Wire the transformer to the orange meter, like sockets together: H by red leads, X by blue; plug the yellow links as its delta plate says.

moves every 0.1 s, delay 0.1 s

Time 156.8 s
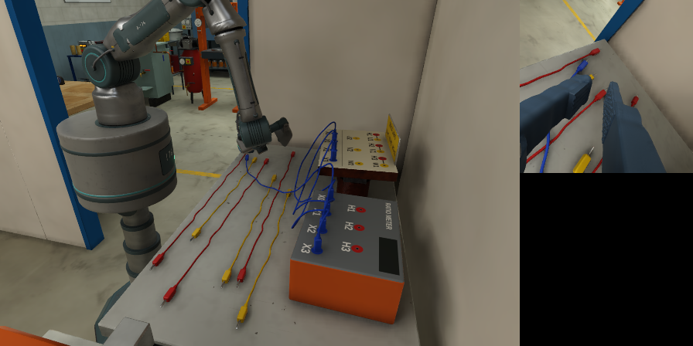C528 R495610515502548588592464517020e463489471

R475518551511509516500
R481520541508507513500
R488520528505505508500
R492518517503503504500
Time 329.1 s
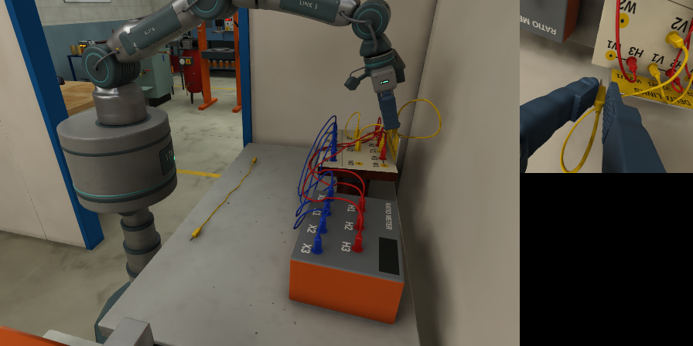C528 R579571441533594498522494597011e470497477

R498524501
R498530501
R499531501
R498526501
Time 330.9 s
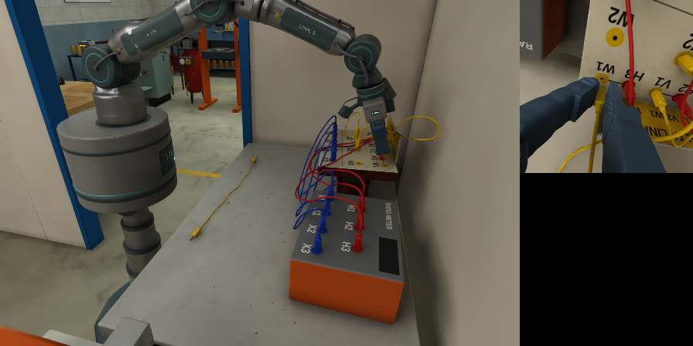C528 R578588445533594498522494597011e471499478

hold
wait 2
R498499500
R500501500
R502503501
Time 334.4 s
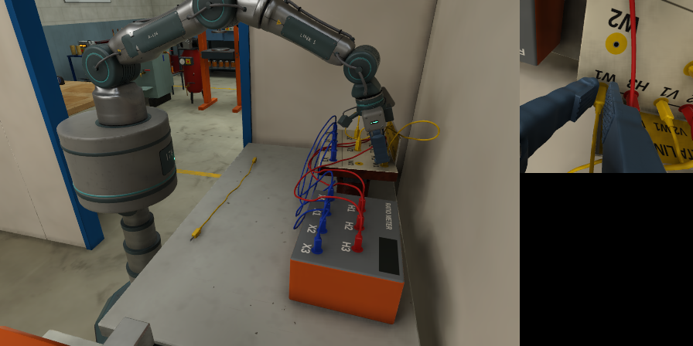C528 R579594444533594497522495597011e472502477

hold
R499498501
hold
hold
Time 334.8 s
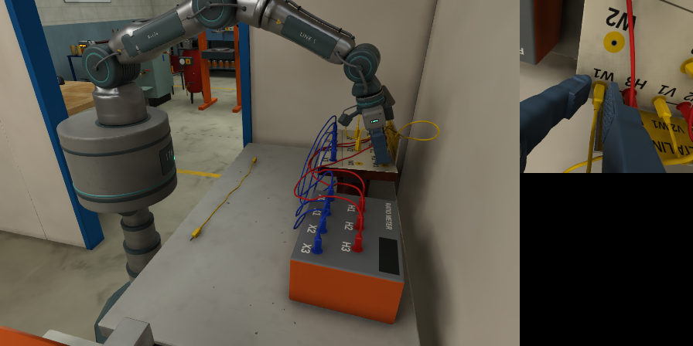C528 R579593445533594498522494597020e472502477

hold
R497495502499499500500
R495487502498499502500
R492476502497498506500
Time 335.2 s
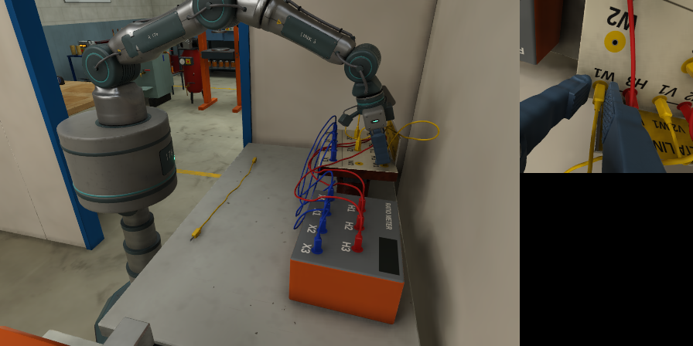C528 R579593445533594498522494597020e472501477

R486465501496497510500
R475460501494495514500
R462459502493494518500
R450464502491493521500
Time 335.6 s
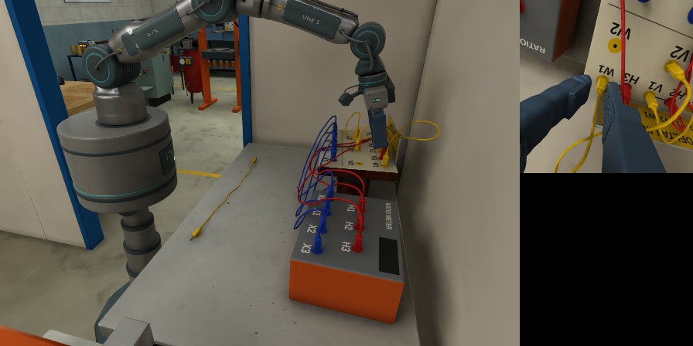C528 R573581445521598494518502598020e471498480

R440475502490492523500
R434488501490490524500
R432499500490489526500
R434507499490488526500
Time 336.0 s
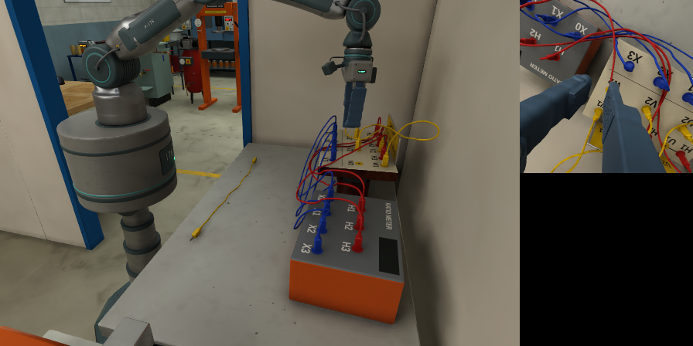C528 R551571446493598482503518598020e467487485

R436513499490486526500
R437517498490485526500
R439520497490484527500
R441521495490484526500
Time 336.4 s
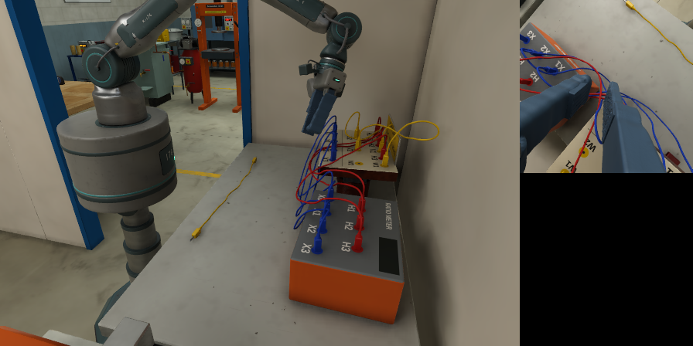C528 R525576445465587465477528593020e464481489

R443523492491483525500
R445525487492482524500
R448527481493481523500
R452529476494480522500
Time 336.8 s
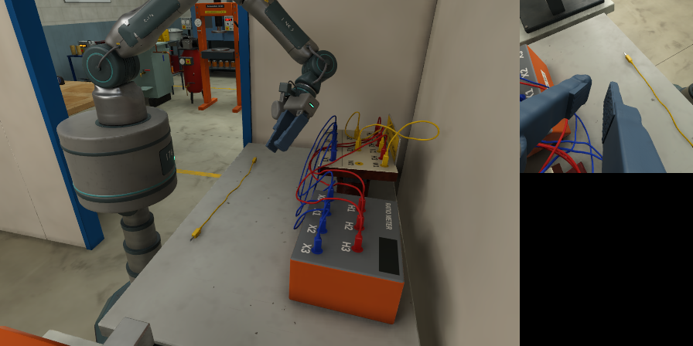C528 R503586441449565445446526580020e465482492

R455531471495479520500
R456532470496479519500
R454532472497479518500
R451532476498479516500
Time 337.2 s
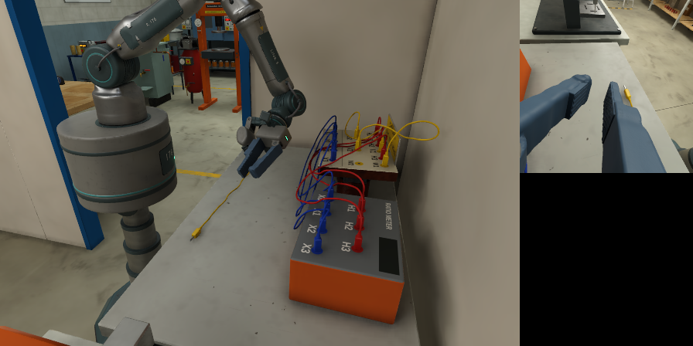C528 R484598430451546426420512559020e468487490

R450533480500480514500
R452534484501482513500
R458533488501485510500
R468529492501489507500
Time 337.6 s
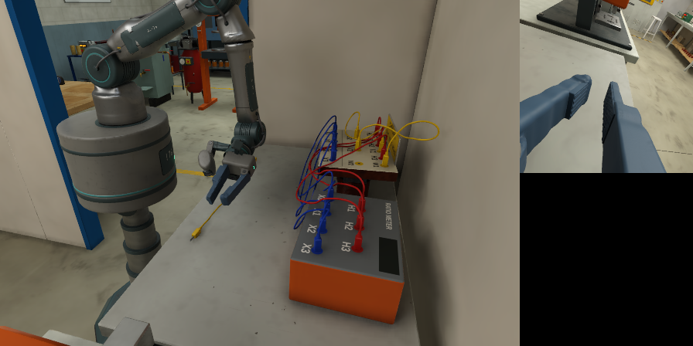C528 R465612421466536413406494535020e471496483

R479522496501493504500
R488515499501495503500
R493510500500497502500
R496506500
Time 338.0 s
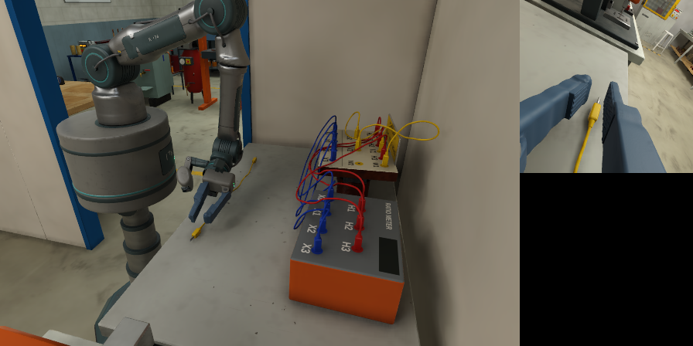C528 R456622418474534410403486522020e474506477

hold
hold
R499499501
hold
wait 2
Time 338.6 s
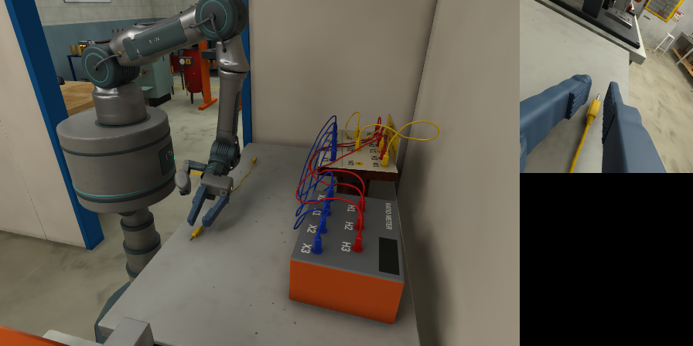C528 R455624418475534409403486521020e474508476

hold
R500499501
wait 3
R498502502501500500500
R497505503
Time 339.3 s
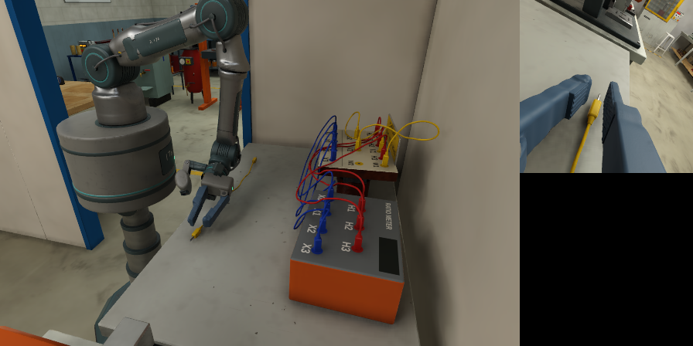C528 R455624418475534409403485521020e474508476

R497507503501501500500
R498508503
R499507502
R498507501
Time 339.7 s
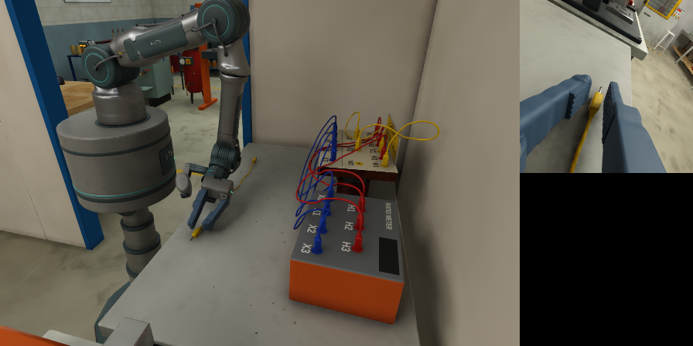C528 R455628419474535410404485522020e475510476

R498505501
R499503501
R500500501
hold
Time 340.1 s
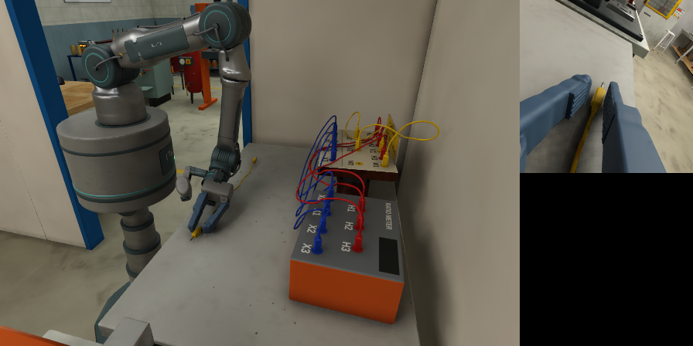C528 R455630419474535410404485522020e476513476

hold
R499500501
hold
R499500501
R499500501500501500503
R499500501500501500503
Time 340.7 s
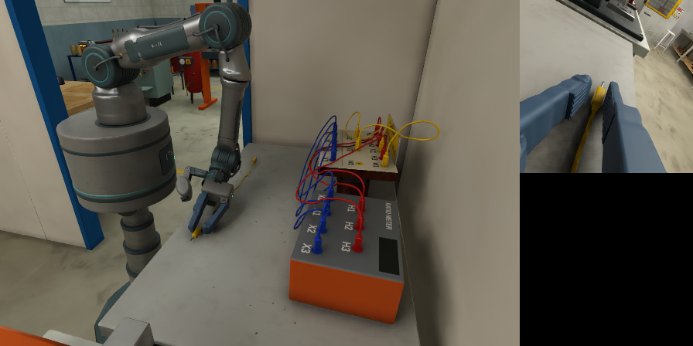C528 R455630419474535410404485522020e476513476

R499500501501500500503
hold
R500500500
hold
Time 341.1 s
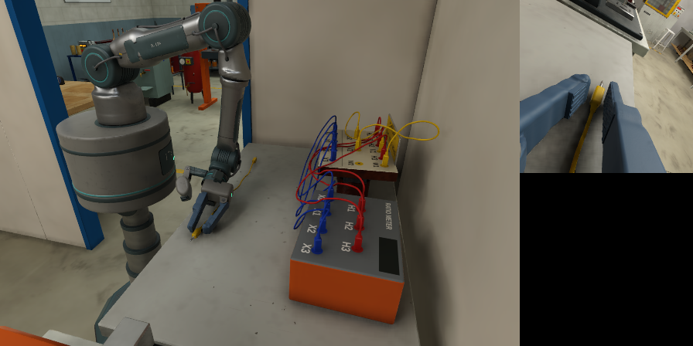C528 R454630419474536410404485523022e476513476

hold
R500500500500500500478
hold
hold
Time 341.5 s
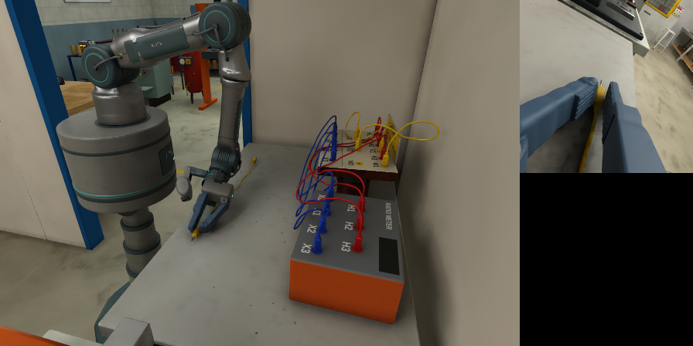C528 R455631419473536410404485523012e476513476

hold
hold
hold
R501491501
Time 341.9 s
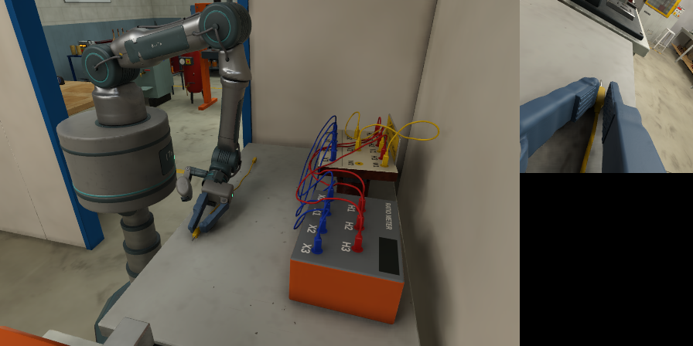C528 R455631419474536410404485523011e476513476

R504481501500501500500
R510470503499505499500
R516463504498509499500
R525457506498514499500
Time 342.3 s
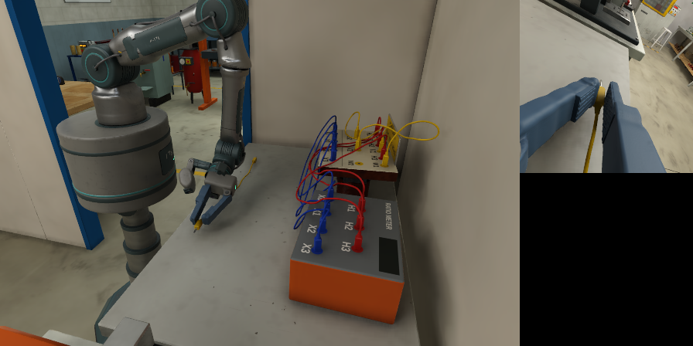C528 R457622419470535411405486527011e474507477

R532455509499518499500
R536456511502521498500
R538458512504522496500
R538459512507522494500
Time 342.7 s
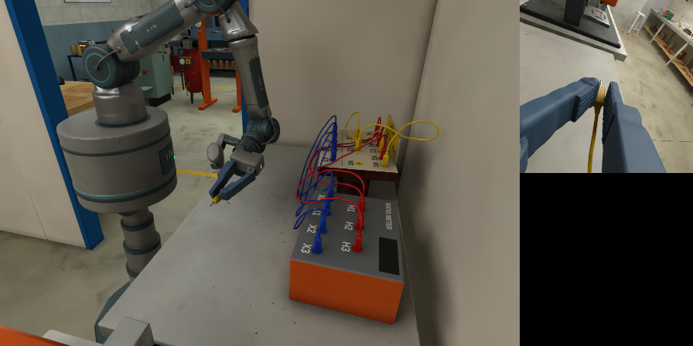C528 R471605423449538423415487550011e470494483

R538461513509522492500
R538463513512522490500
R539464513514521488500
R539465512516518485500
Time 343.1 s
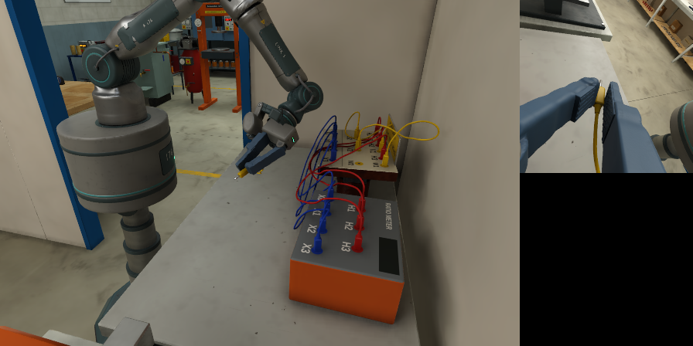C528 R488589428434555449432487573011e466487483

R538465512517516483500
R538467513518514481500
R540468513518512479500
R542471513518509477500
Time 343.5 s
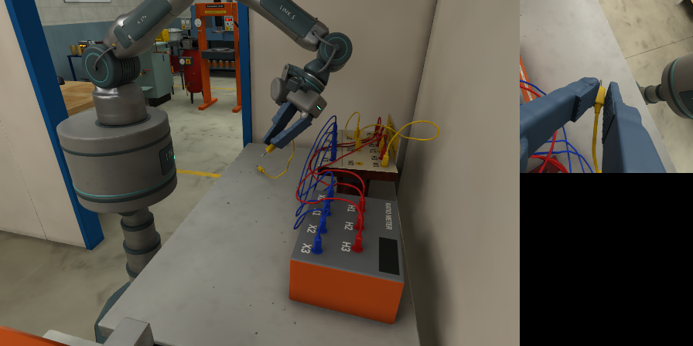C528 R505575433444580479445483582011e462483479

R544473513518507476500
R547477514517505475500
R550481514516503474500
R553485515515501473500
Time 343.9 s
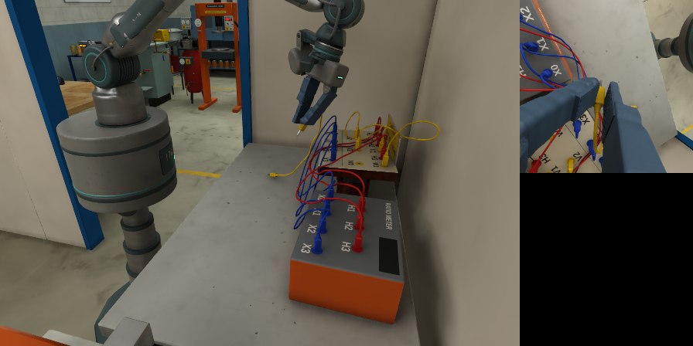C528 R524564438473596504446481582011e458480475

R555489514514501473500
R557495514512500474500
R556502514510499475500
R546510512507499479500
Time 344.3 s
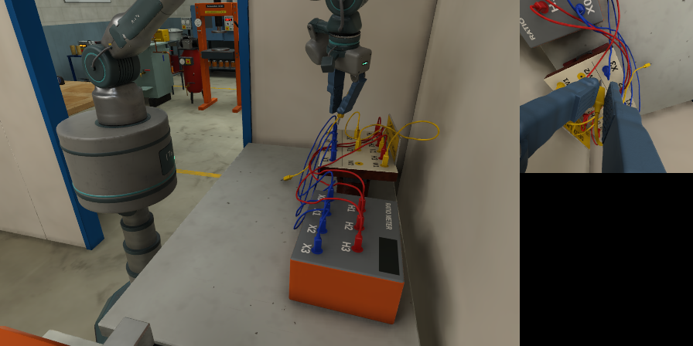C528 R548560444509597522439488578011e458481472

R532515508505499484500
R518518505503500490500
R508517502
R501514501
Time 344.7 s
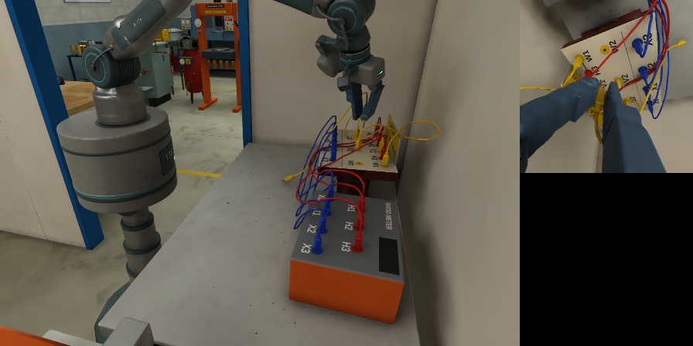C528 R561565446528592528436496577011e460485471

R499509501
R498504501500500500500
hold
hold
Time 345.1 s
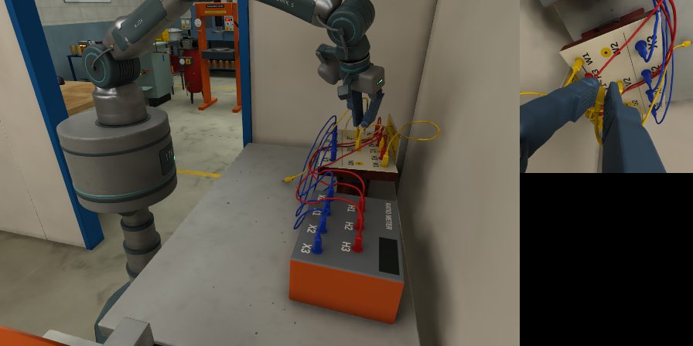C528 R561569446528592528436496577011e461487470

hold
hold
hold
R498499502
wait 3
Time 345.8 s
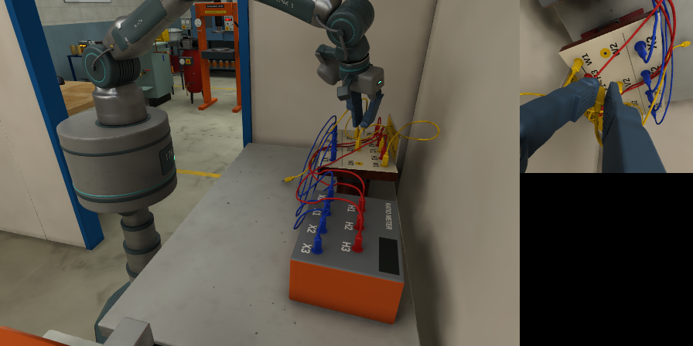C528 R561569446528592528436496577011e461487470

R496498513
R495499523
R495501525
R496507518
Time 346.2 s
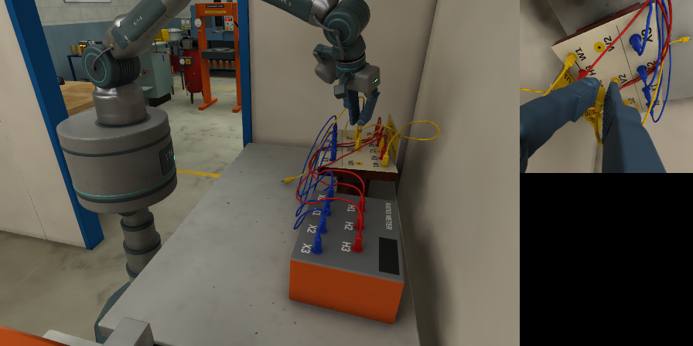C528 R560569452528592528436496577011e460484473

R497516509
R498524503
R498530501
R498531501
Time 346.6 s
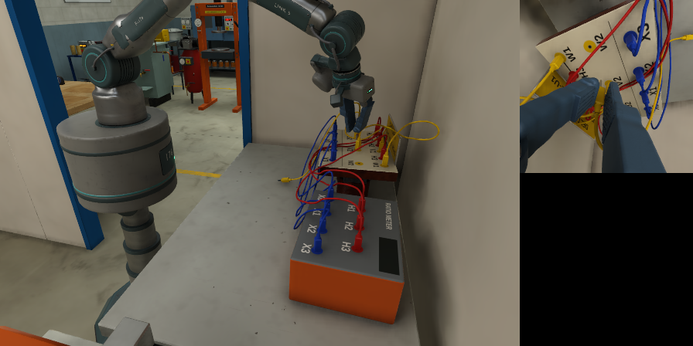C528 R560577455527592529436495577011e460484474

R498526502
R499518500
R500509493
R501503484
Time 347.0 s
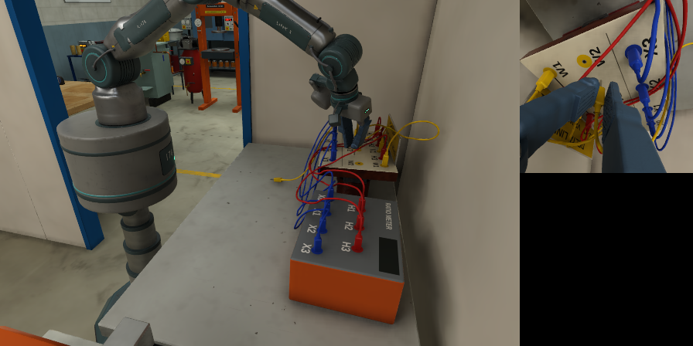C528 R560587455528592529436495577011e463488473

R501499478
R499496478
R498496487
R498497496
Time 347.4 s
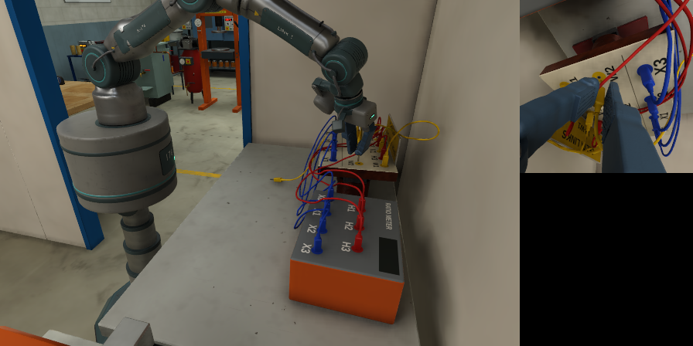C528 R560588447528592529436495577011e464492469

hold
hold
R500499501
R501500501
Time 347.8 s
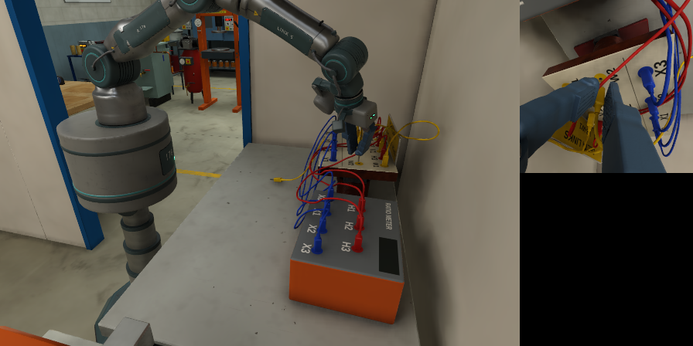C528 R560588446528592528436496577011e463493468

R502502503
R501504504
R500504503
R499504502
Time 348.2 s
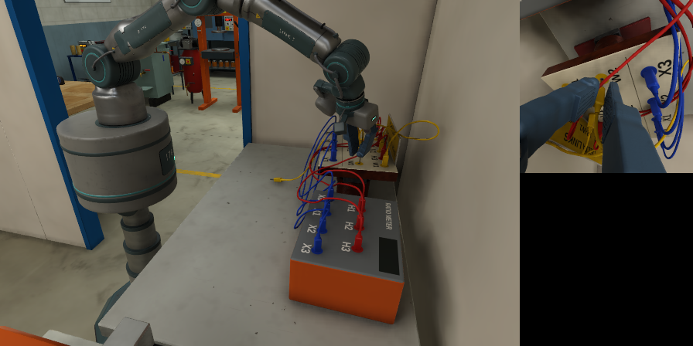C528 R561589446528592528436496577011e464494468

R498505501
R498508501
hold
R499501501
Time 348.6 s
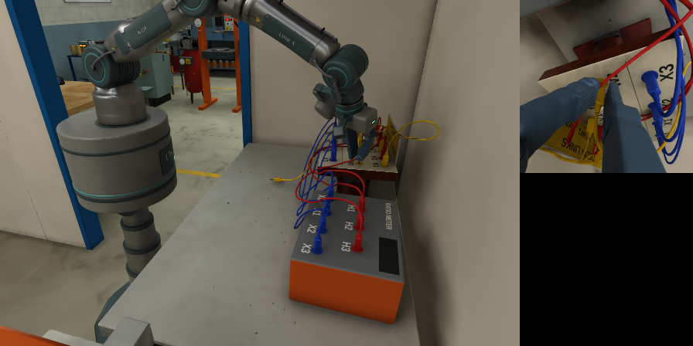C528 R561592446528592529436495577011e465495468

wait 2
R499503501
R499508501
R499512501
R499514501
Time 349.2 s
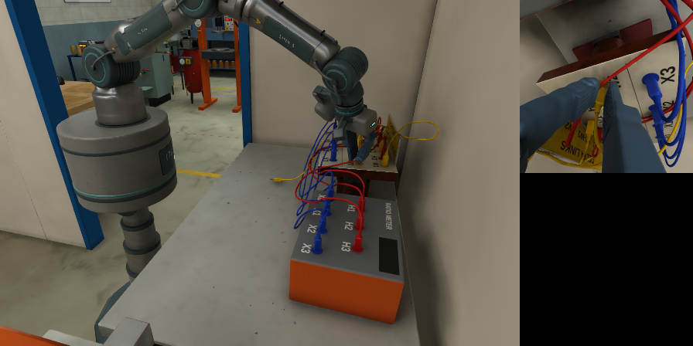C528 R561593446528592529436496577011e465496468

R499512501
R499512501
hold
hold
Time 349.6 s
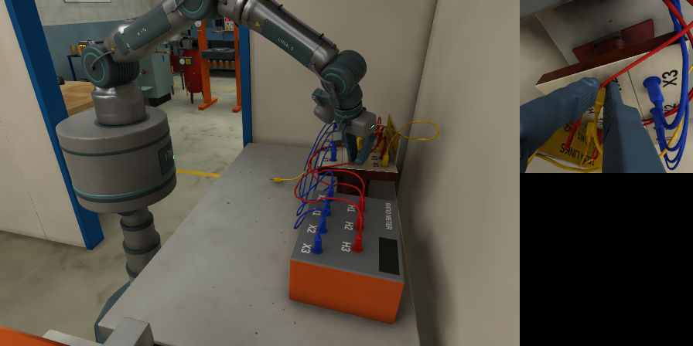C528 R561594446529591529436496577011e466497467

R498506501
R498500501
R498498501
R498496502
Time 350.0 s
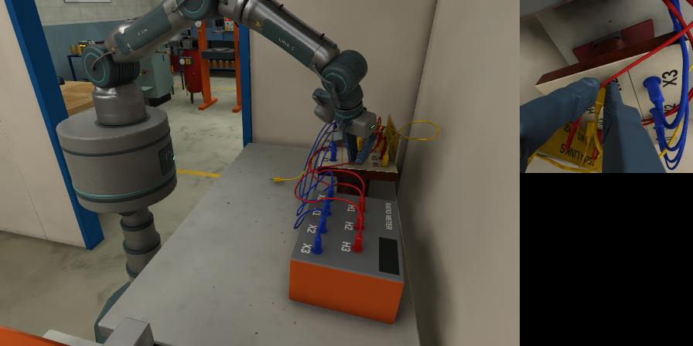C528 R561594446528592529436496577011e465497468

hold
hold
R498496501500500500516
hold
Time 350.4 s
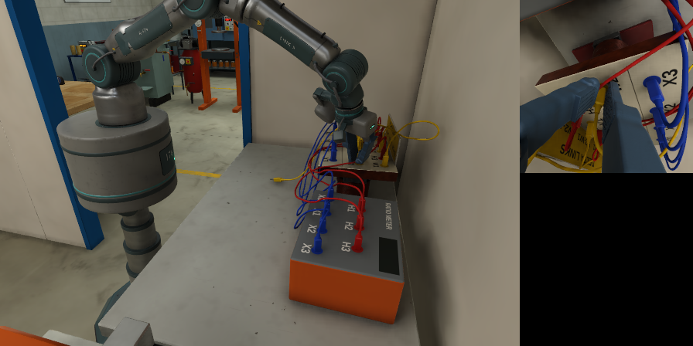C528 R561594446528592528436496577011e465496468

hold
hold
hold
hold
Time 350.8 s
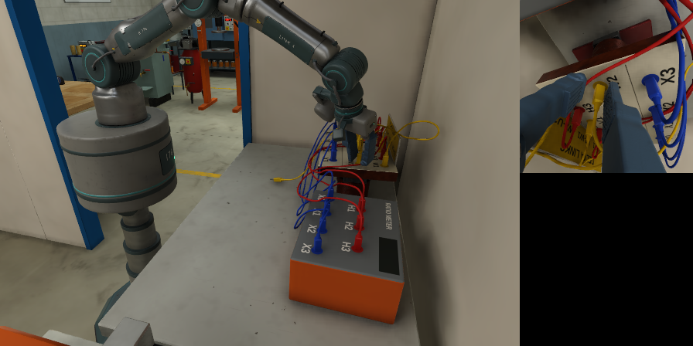C528 R561593446528592528436496577027e465495468

R499499502
hold
R497494501
R496485500501502500500
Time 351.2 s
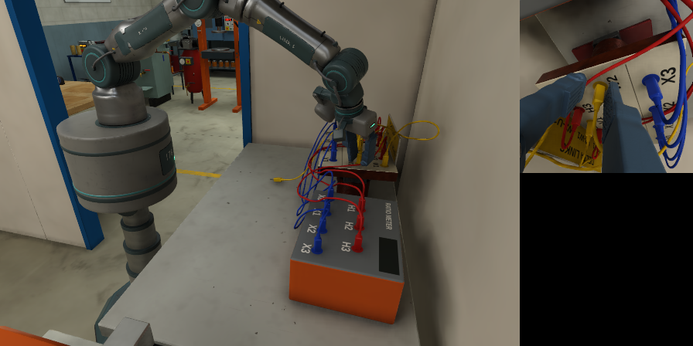C528 R561593446528592528436495577027e465496468

R493473498502504501500
R489462498503507502500
R482458501504510503500
R473460506505513504500
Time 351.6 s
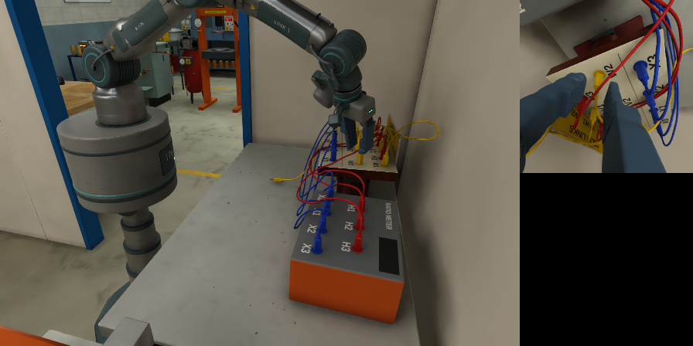C528 R558581445528591529442492581027e462490468

R463472514506514505500
R456488523507516506500
R453501532507518507500
R453506538507520508500
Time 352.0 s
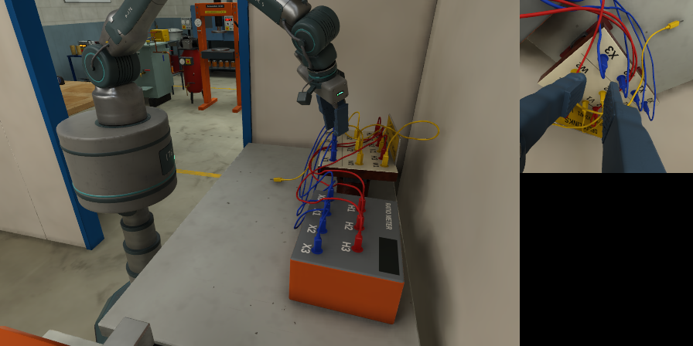C528 R543573452529590531462481590027e451474472

R456509543507521509500
R461515545507522510500
R468524545506522511500
R474532543505522511500
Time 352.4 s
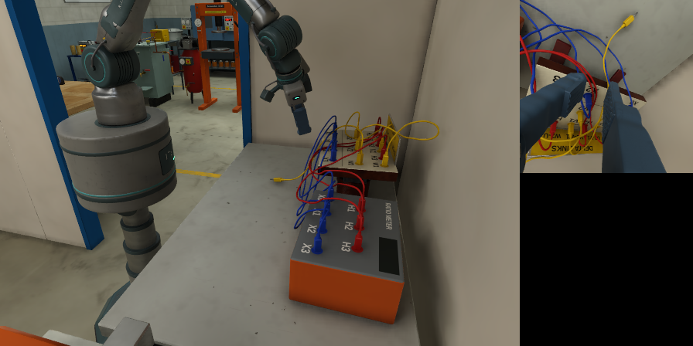C528 R526578469528591532495469595027e442462481

R479540539504522510500
R482546535503522510500
R485551530502521510500
R488555524502520510500
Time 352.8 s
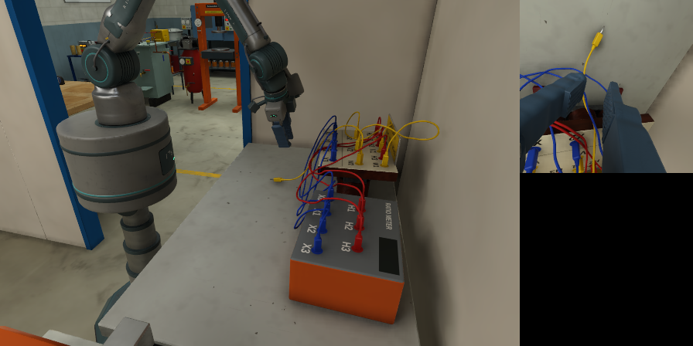C528 R519596485524593529529465589027e445463487

R491554518501517508500
R494549511500514506500
R495539507500510505500
R497529503500506503500
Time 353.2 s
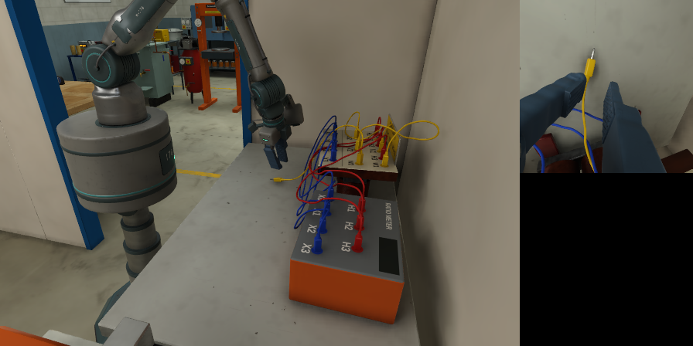C528 R516618491519595525553468579027e457473488

R498519501500503501500
R499511501
R499505501
hold
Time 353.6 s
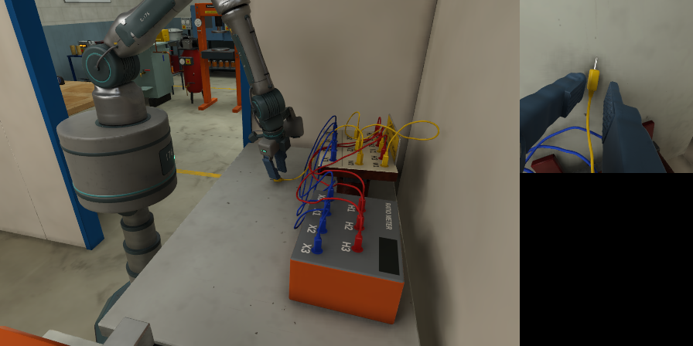C528 R516626492518595525557469576027e462480488

hold
hold
R499506500499498500500
R499512500500497500500
R499515500500496500500
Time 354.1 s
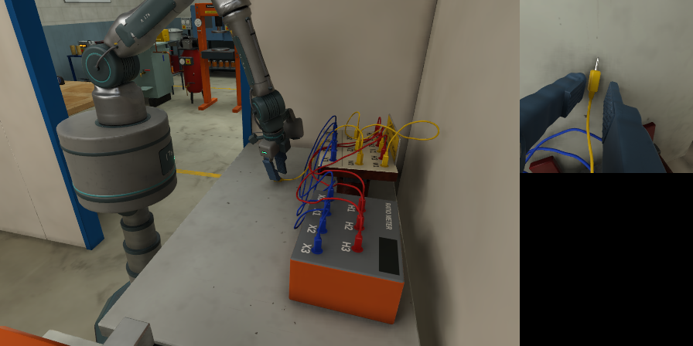C528 R516628492518595525555470577027e463481487

R499514500500497500500
R498510500
R499506501
R499504501
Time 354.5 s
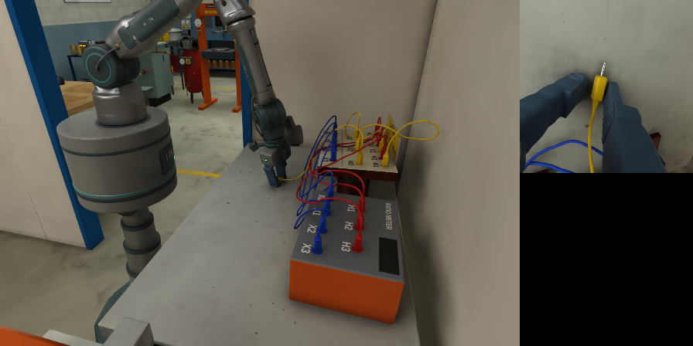C528 R516633491517595525553470579026e466485486

hold
hold
R499503502501500500474
hold
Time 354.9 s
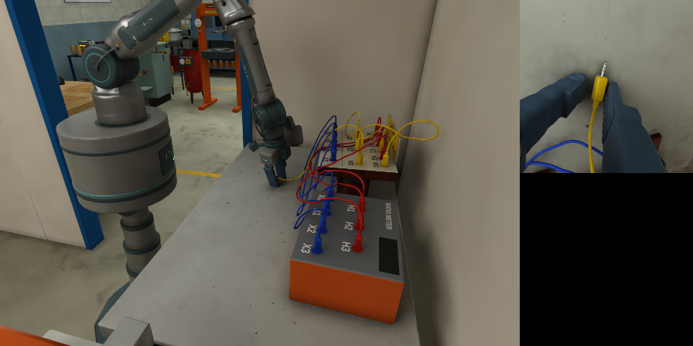C528 R516633491517595525553470579026e466486486

hold
hold
hold
R499500501500500499500
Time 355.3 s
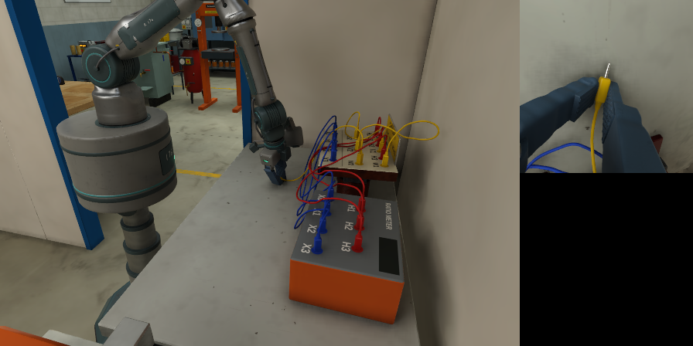C528 R516634491516595525553470579012e467486486

hold
hold
R499493497500495500500
R498486492500487500500
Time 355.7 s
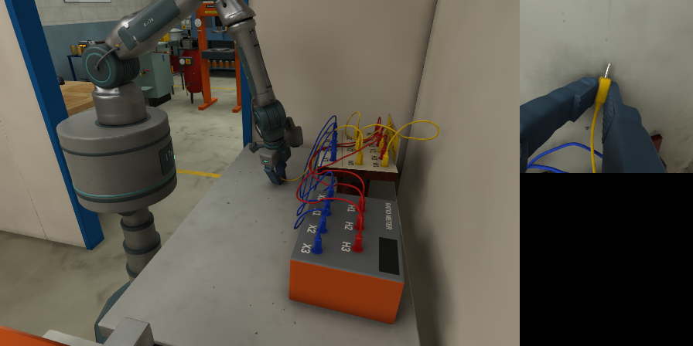C528 R516634491517595525552470580012e467486486

R496482480501474500500
R493484470501462500500
R492488462500455500500
R491492461500453500500
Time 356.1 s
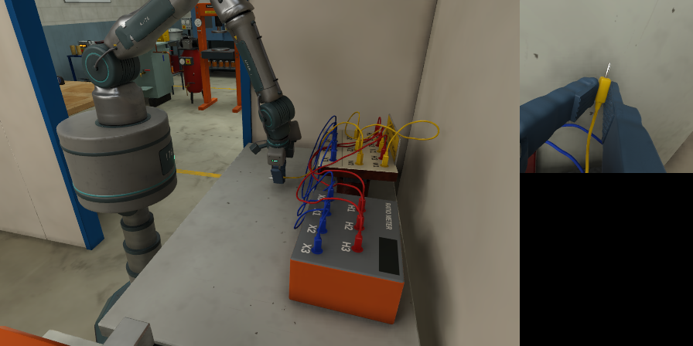C528 R515628484508595530523469592012e464485481

R490496461500453500500
R490498460500453500500
R490500460499454500500
R491501460499455500500
